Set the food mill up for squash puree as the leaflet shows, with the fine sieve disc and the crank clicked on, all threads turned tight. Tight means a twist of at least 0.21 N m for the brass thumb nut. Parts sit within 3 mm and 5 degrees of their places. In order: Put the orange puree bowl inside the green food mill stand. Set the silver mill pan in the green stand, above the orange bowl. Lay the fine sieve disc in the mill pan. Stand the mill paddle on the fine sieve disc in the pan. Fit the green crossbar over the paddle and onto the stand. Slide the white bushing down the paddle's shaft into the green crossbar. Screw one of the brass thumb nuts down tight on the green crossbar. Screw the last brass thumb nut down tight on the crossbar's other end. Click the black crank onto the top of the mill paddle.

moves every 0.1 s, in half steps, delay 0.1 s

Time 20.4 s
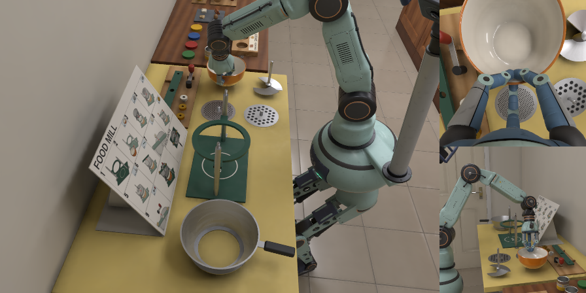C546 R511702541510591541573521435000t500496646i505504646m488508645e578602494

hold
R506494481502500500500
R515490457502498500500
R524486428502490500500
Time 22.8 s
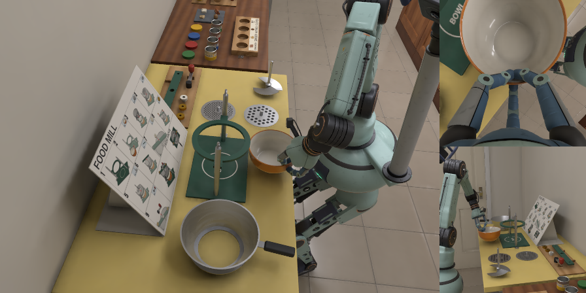C546 R557702425475590536597523509000t500496646i505504646m489508645e597597470

R436502463500488500500
R421502489
R419504503i474484478
R419504507
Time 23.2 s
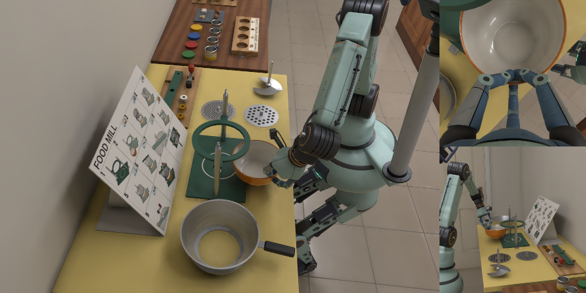C546 R542703420474590535597522514000t500496645i505504646m489508645e592600465

R421504507
R429508508
R441512508
R465516504
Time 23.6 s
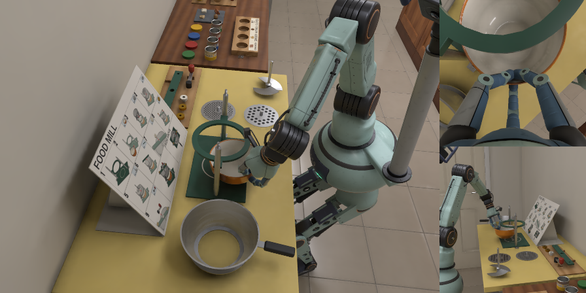C546 R526705422475590535597522514000t500496645i505505646m489508645e586604462

R488516501
R500510500
hold
Rm523485482
